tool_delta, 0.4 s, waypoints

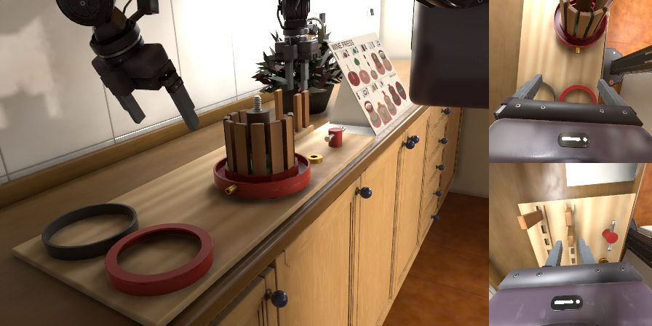R 134 197 1127, 0 100 0, 83 0 -56, 32. L -141 144 624, 25 89 38, 83 0 -55, 110. Base. Camera 360, -3 35 94, 100 7 0

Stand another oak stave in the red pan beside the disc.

R497500534 L500500500 B500500500
